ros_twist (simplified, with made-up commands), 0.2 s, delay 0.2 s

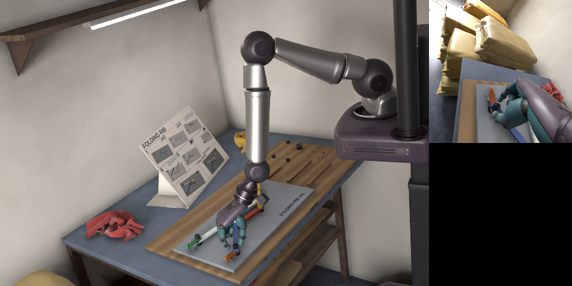R 413 360 821, 0 0 -100, 70 72 0, 13, tips 15 28 124, 15 67 126, 6 44 74, -10 40 66, -21 39 59. Base. Camera -252 1378 1661, 50 -77 -38, -86 -47 -18

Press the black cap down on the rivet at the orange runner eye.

twist: {linear: {x: 0.000, y: 0.000, z: 0.000}, angular: {x: 0.00, y: 0.00, z: 0.00}}
gripper: {position: 0.003}
thumb: {thumb_x: 0.000, thumb_y: 0.015, thumb_z: 0.000}
index: {index_x: 0.000, index_y: -0.013, index_z: 0.001}
middle: {middle_x: 0.000, middle_y: 0.000, middle_z: 0.000}
ring: {ring_x: 0.000, ring_y: 0.000, ring_z: 0.000}
little: {little_x: 0.000, little_y: 0.000, little_z: 0.000}
cmd_vel: {linear: {x: 0.000, y: 0.000}, angular: {z: 0.00}}
